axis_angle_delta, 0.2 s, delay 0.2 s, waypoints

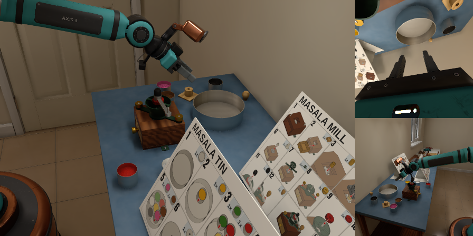R 824 -141 191, 69 -17 -70, 24 97 0, 46. Camera 364 -1056 747, 34 74 -58, 91 -41 1

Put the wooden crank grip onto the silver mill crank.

position: 6.1 1.1 -1.7; rotation: 0.28 0.25 0.93 0.9
